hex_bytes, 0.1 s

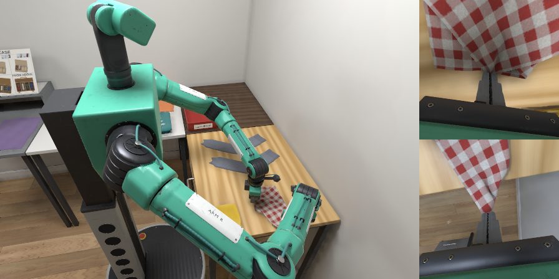R 322 870 530, -1 100 -1, 98 1 19, 1. L 196 925 724, 1 100 1, -15 1 -99, 2. Base. Camera 1739, 0 62 79, 100 1 0

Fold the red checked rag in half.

800800800800800800FFF800800800800800800FC9800800800
